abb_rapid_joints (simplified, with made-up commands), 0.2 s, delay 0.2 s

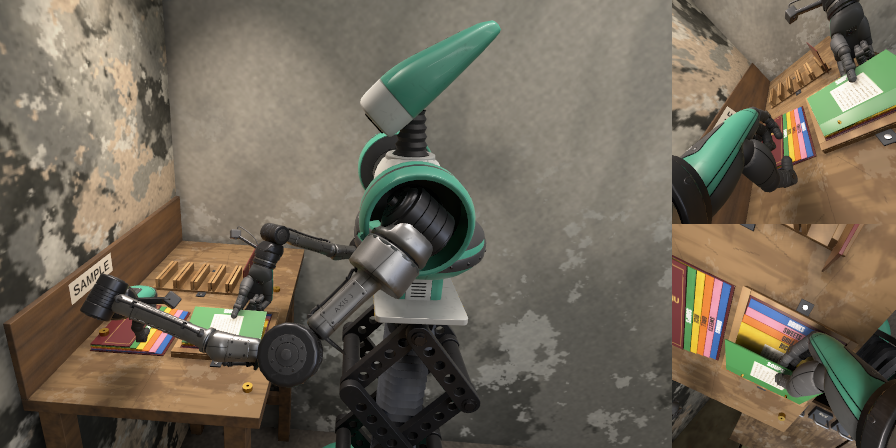R joints 6 16 -30 121 30 -86 142, 391 17 916, 28 88 -39, 3 -41 -91, 0, tips 15 40 124, 22 53 125, 6 52 125, -10 43 56, -22 42 51. L joints 42 27 -24 72 84 -81 -68, 544 136 949, 5 -26 -96, -15 95 -26, 17, tips 17 -25 106, 17 -70 108, 6 -43 75, -10 -40 66, -21 -39 60. Torso joints 333. Base. Camera 144 908 1500, 2 -94 -35, -100 -4 6
T_ROB_R: MoveAbsJ [6.2,15.9,-29.7,120.6,29.6,-86.4,141.9], v10, fine, tool0;
T_ROB_R: g_MoveTo 0.0;
T_ROB_R: Set_thumb [14.8,40.5,123.9];
T_ROB_R: Set_index [22.3,53.0,125.0];
T_ROB_R: Set_middle [5.9,52.1,125.2];
T_ROB_R: Set_ring [-9.8,42.7,56.1];
T_ROB_R: Set_little [-21.9,41.6,50.7];
T_ROB_L: MoveAbsJ [41.7,26.6,-23.9,72.2,84.0,-80.9,-67.7], v10, fine, tool0;
T_ROB_L: g_MoveTo 17.0;
T_ROB_L: Set_thumb [16.8,-24.5,106.5];
T_ROB_L: Set_index [16.9,-69.5,107.7];
T_ROB_L: Set_middle [6.0,-43.4,74.5];
T_ROB_L: Set_ring [-9.7,-40.4,66.4];
T_ROB_L: Set_little [-20.8,-39.5,59.8];
Set_torso [333.4];
Set_base [0.0,0.0,0.0];

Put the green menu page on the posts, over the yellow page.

T_ROB_R: MoveAbsJ [6.1,16.9,-29.2,121.4,29.5,-87.3,141.7], v40, fine, tool0;
T_ROB_R: Set_thumb [14.8,39.1,124.1];
T_ROB_R: Set_index [22.3,54.1,125.1];
T_ROB_R: Set_middle [6.1,53.1,125.3];
T_ROB_R: Set_ring [-9.9,42.9,56.1];
T_ROB_R: Set_little [-21.6,41.6,50.6];
T_ROB_L: MoveAbsJ [41.7,26.6,-24.0,72.4,84.0,-80.9,-67.5], v10, fine, tool0;
T_ROB_L: g_MoveTo 17.2;
T_ROB_L: Set_index [17.0,-70.2,107.6];
T_ROB_L: Set_middle [6.0,-43.4,74.6];
T_ROB_L: Set_ring [-9.7,-40.6,66.5];
T_ROB_L: Set_little [-20.5,-39.5,59.9];
Set_base [0.2,0.0,0.0];
